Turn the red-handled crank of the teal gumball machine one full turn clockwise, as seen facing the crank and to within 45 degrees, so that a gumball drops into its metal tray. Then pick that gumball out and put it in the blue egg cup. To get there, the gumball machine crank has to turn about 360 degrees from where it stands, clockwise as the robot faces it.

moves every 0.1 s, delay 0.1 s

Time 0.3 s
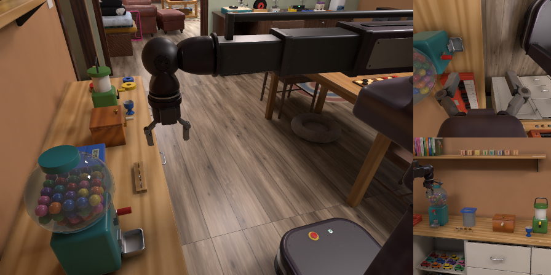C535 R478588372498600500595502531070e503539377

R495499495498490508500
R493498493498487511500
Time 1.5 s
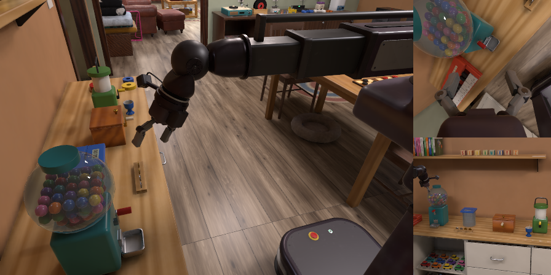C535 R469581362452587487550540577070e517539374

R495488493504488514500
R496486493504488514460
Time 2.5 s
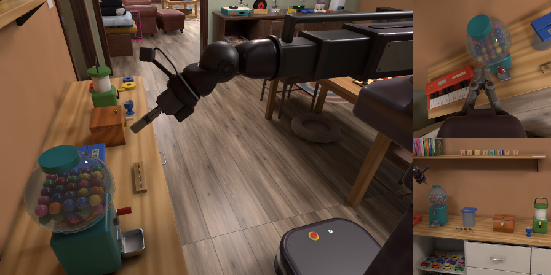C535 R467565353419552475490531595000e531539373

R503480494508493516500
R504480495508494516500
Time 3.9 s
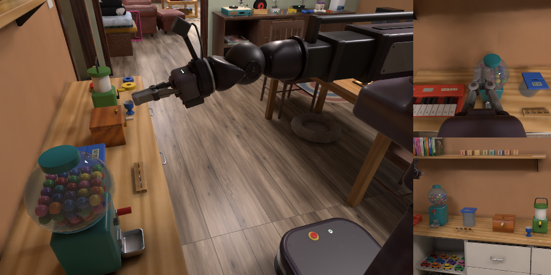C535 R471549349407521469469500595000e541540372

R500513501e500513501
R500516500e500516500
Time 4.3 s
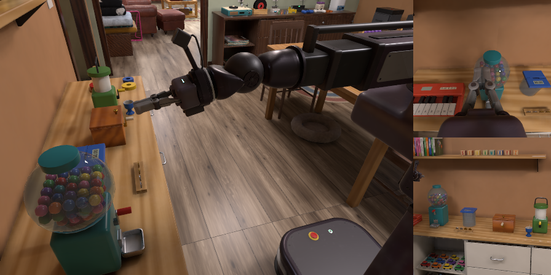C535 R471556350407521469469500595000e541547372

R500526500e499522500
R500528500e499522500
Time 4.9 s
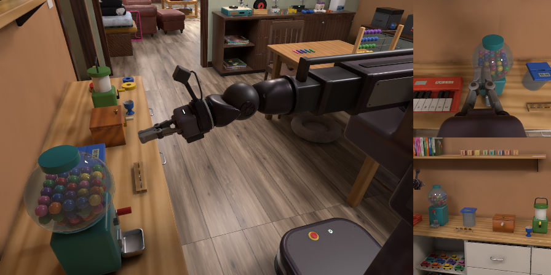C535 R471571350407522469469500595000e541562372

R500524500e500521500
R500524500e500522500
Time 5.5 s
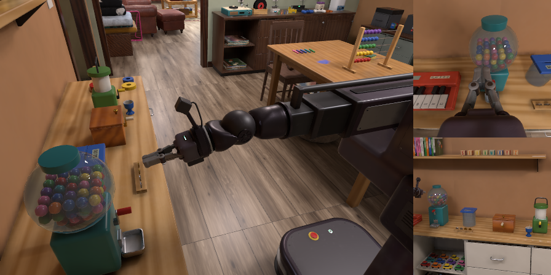C535 R471586350407522469469500595000e541577372

R500524500e500521500
R500524500e500521500
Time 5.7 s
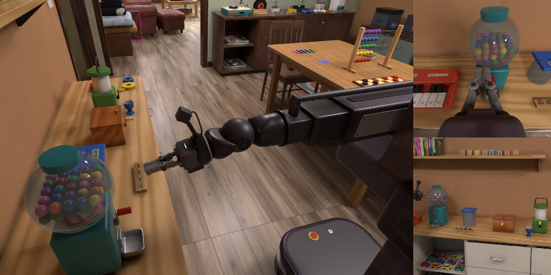C535 R471591350407522469469500595000e541582372

R500524500e500521500
R500524500e500521500
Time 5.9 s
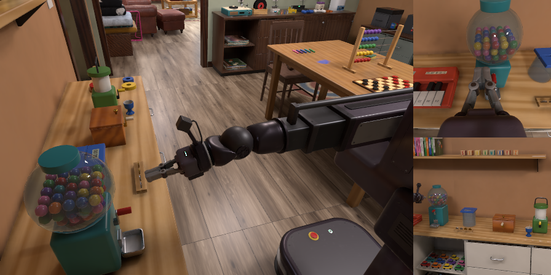C535 R471596350407522469469500595000e541587372

R500525500e500521500
R500525501e500522500
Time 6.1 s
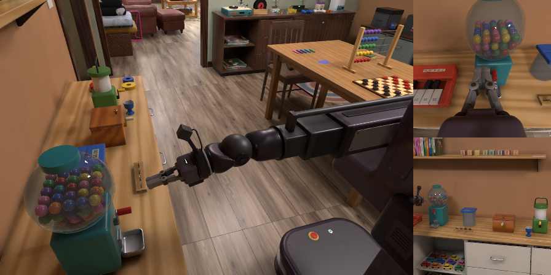C535 R471601349407522469469500595000e541592372

R500524501e500521500
R500524500e500522500
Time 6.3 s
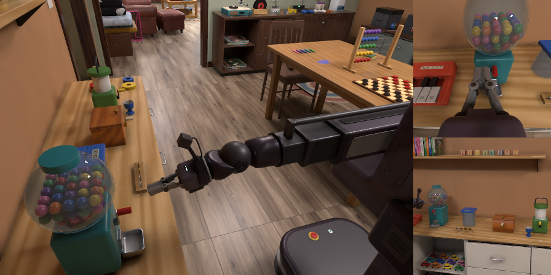C535 R471605350407522469469500595000e541594372

R500525500e500521500
R500525500e500522500
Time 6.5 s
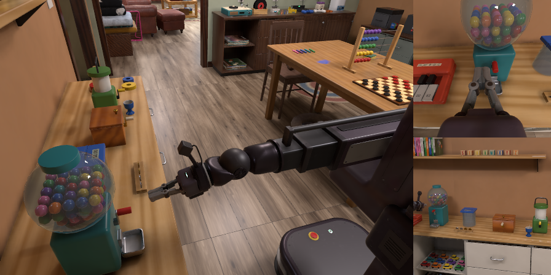C535 R471611350407522469469500595000e541602372

R500525500e500521500
R500524500e500521500
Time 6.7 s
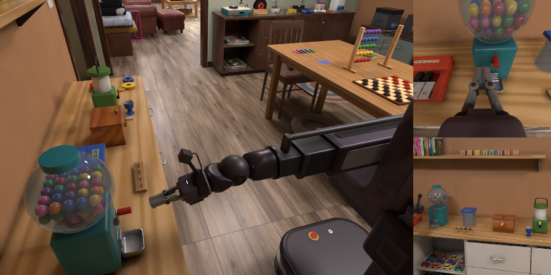C535 R471616350407522469469500595000e541607372

R500522500e500521500
R500519501e501521501
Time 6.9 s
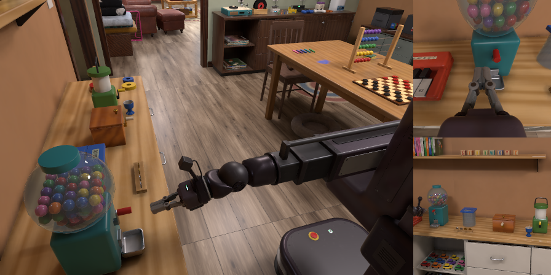C535 R471621349407522469469500595000e541612372

R500515501e501518501
R500510500e500511500
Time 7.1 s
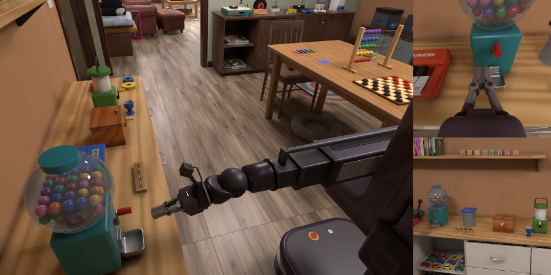C535 R471625350407521469469500595000e541616372

R500505500e500505500
hold
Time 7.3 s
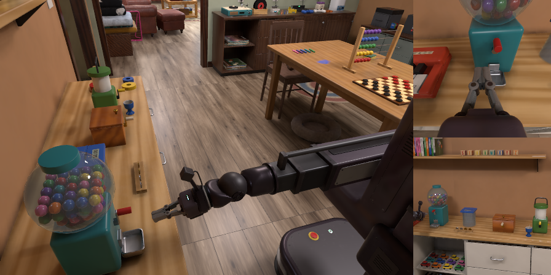C535 R471627350407520469469500595000e541617372

hold
R492499499
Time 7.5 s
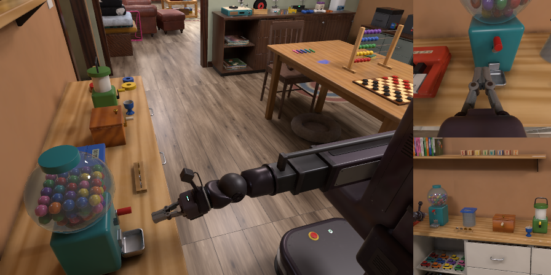C535 R471627350407521469469500595000e541617372

R483499497
R476500495
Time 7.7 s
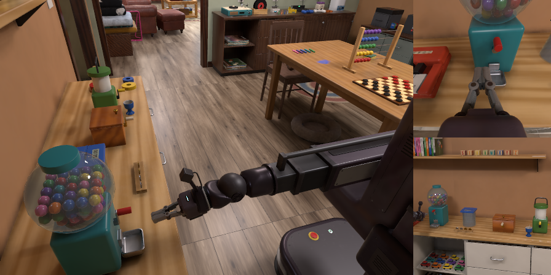C535 R469627349407520469469500595000e537617371

R473499494500501500500
R475499495
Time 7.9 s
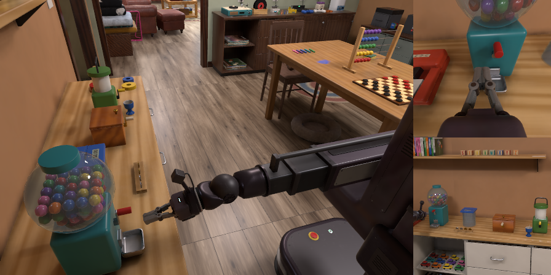C535 R463627348407520469469500595000e531617370

R480499495
R486498498500500501500
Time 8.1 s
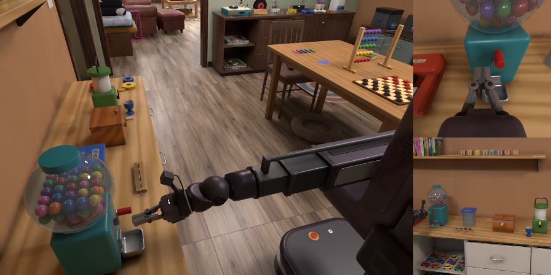C535 R458627346407520470469500595000e527617368

R490496501499500502500
R493493508498501504500
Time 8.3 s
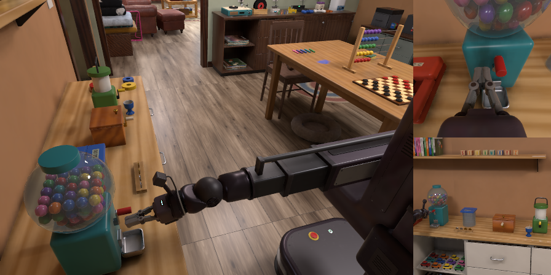C535 R455627346407519470469500595000e525617368

R494491515499502505500
R494494521499503503500
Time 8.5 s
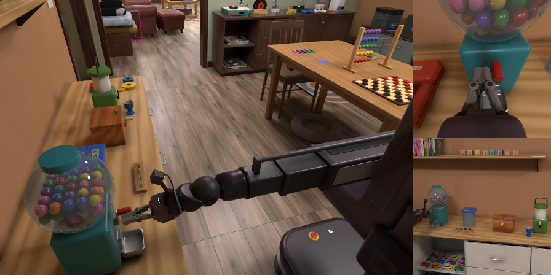C535 R454625348406516471470500595000e524617370

R493499524500504500500
R493507524501504496500
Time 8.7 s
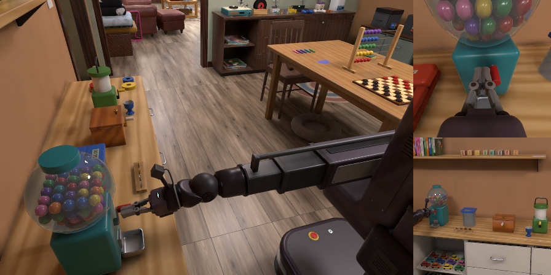C535 R452624353405514473473500596000e523617374

R494514521502503492500
R495520515503502488500
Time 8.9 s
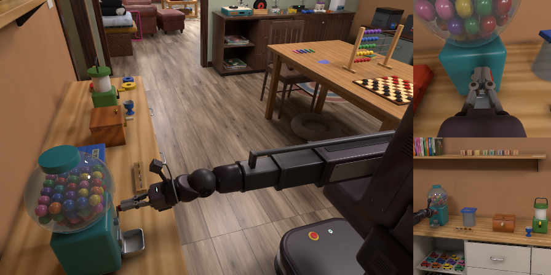C535 R451626358405518476475500597000e521617377

R497524509503501486500
R500525500503500485500
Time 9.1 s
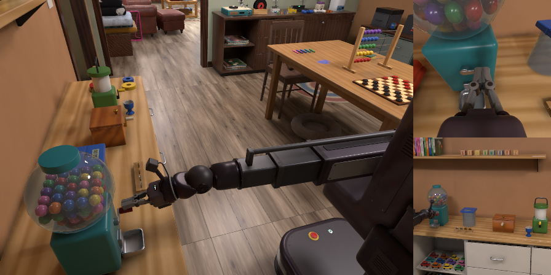C535 R450631361407528477476500597000e519617378

R503524493504499485500
R505521485503498487500
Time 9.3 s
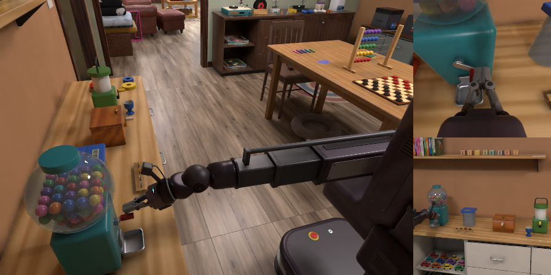C535 R450636360411539478476500597000e518617376

R506516480502498490500
R507508477501497495500
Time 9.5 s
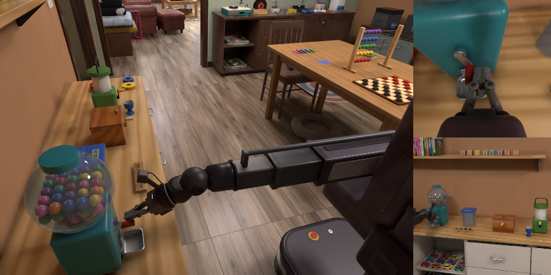C535 R451639358414546478475500597000e517617375

R507501476500496500500
R507493477499496505500
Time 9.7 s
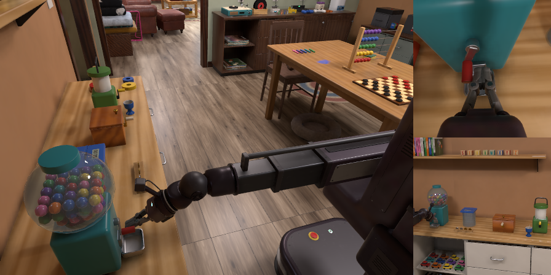C535 R453641351417549476472500596000e518617369

R506485480498497509500
R505478486496498512500
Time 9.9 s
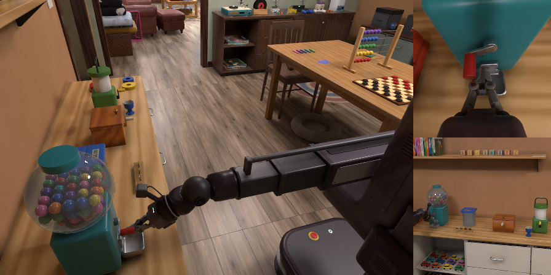C535 R454639347415545473470500595000e521617367

R502475493495499515500
R499475501495500515500
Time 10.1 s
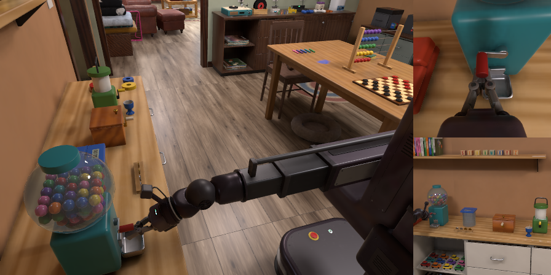C535 R455636344412538471469500595000e522617366

R498476507496501514500
R497482510497501511500
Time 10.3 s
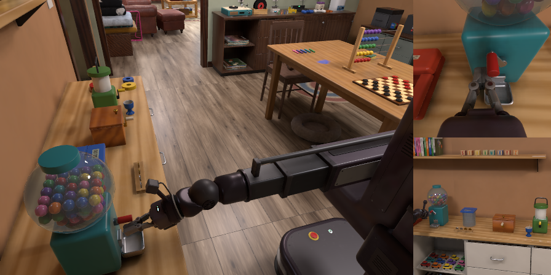C535 R455630344409527470469500595000e524617367

R497489509498501506500
R501497506499501502500
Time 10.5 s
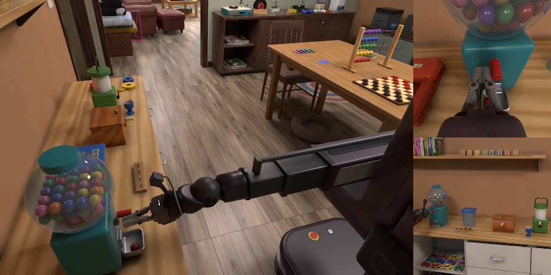C535 R455626346406519470469500595000e524617368

R506504503501501498500
R511513504502500493500
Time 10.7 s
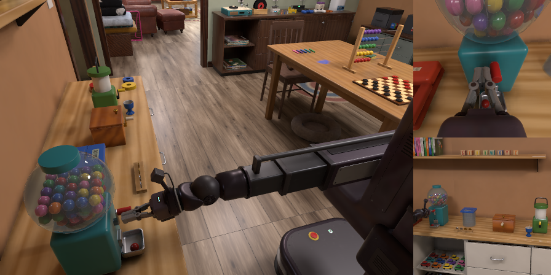C535 R455626348406518471470500595000e526617369

R513520506503499488529
R509524508504499486500
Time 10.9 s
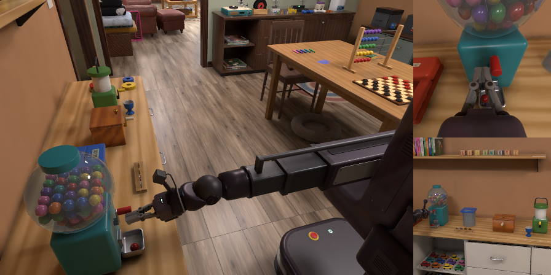C535 R458629349407524471470500595000e527617371

R504525509505500485500
R501525509505500485500
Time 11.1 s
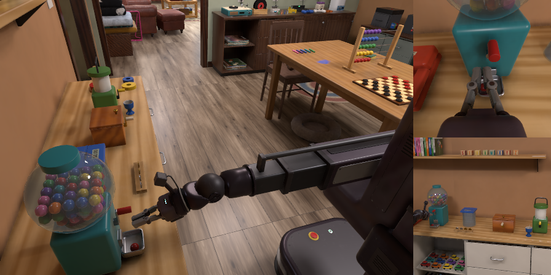C535 R459634351411535472470500595013e527617372

R501524509504499485500
R500520508503499487500
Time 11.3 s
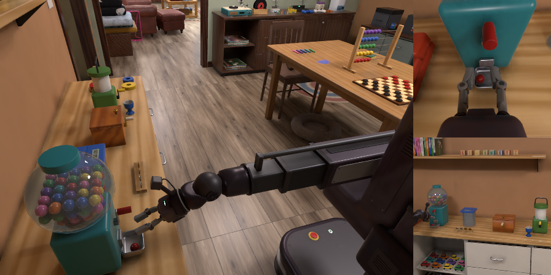C535 R459640353416546473469500595029e524617373

R500515506503500490500
R500509503502500494500
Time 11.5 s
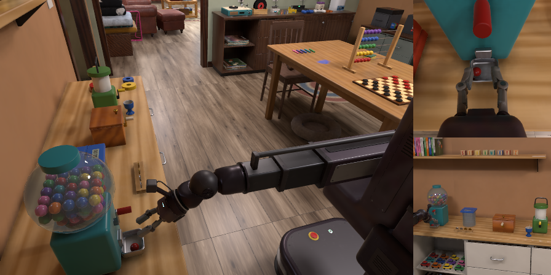C535 R459644354420554474469500595029e522617374

hold
hold
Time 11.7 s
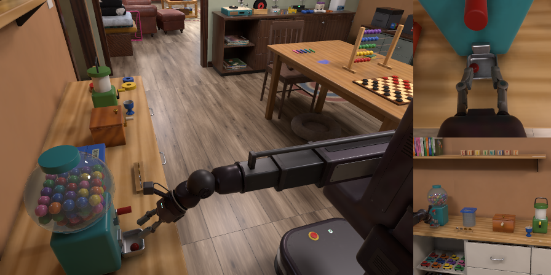C535 R459645355422557474469500595029e522617374

hold
R499501499496500498500
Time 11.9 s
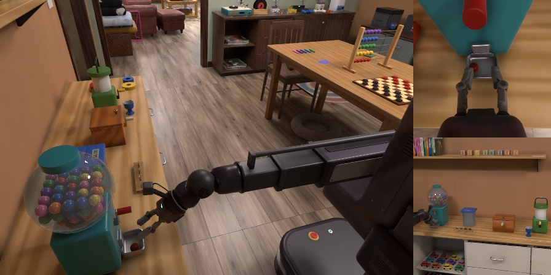C535 R459645355422557474469500595029e522617374

R497503498492500495500
R495505497489499492500
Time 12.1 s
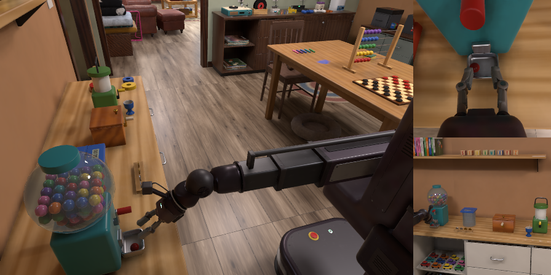C535 R459646354424558472469505595029e521617374

R495505497487499491500
R495505497487499490500
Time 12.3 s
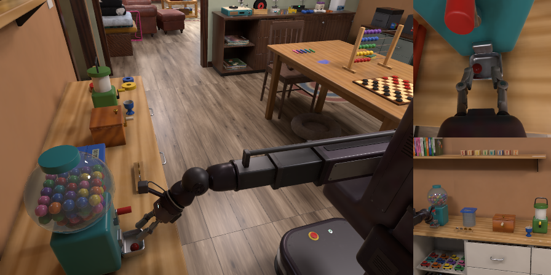C535 R458647354429561465469518593029e517617376

R495505497488498489500
R495505497489497488500
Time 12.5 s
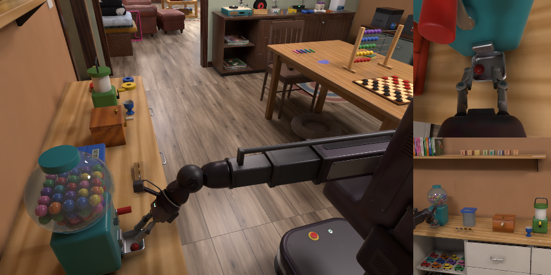C535 R457648353433563460470527592029e515617377

R495505497490497488500
R495506496492496488500
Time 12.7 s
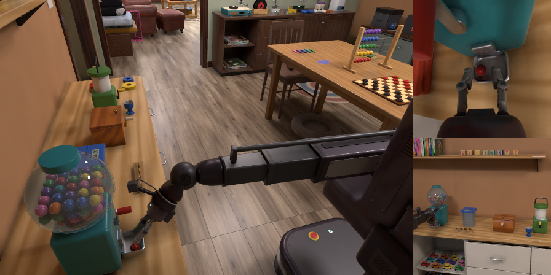C535 R455649352442566452471539588029e509617380

R496507496494495488500
R497507497497496490500
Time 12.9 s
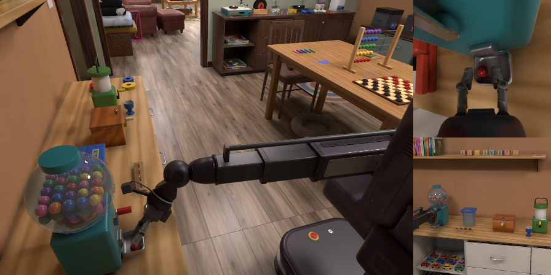C535 R455650351448568448472544585029e506617381

R498506497500496492500
R499505497502496494500
